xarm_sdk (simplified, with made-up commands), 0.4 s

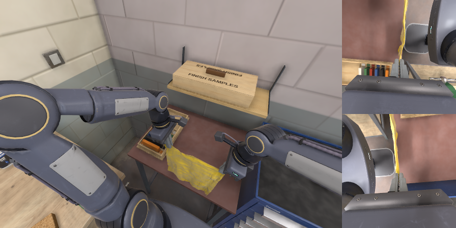R 331 -19 268, 0 21 -98, 100 0 0, 2. L 332 206 266, 0 -24 -97, -100 0 0, 2. Base. Camera 43 40 777, 62 34 -70, 48 -88 0
right.set_servo_cartesian([331.4, -19.3, 267.6, -179.7, -12.2, 89.8])
right.set_gripper_position(13)
left.set_servo_cartesian([331.6, 205.8, 266.5, 179.9, -13.7, -89.8])
left.set_gripper_position(15)
base.move(0.0, 0.0, 0.0)

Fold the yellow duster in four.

right.set_servo_cartesian([381.7, -21.2, 240.6, -179.8, -11.9, 89.6])
right.set_gripper_position(2)
left.set_servo_cartesian([382.3, 207.5, 241.0, 179.9, -13.7, -89.8])
left.set_gripper_position(0)
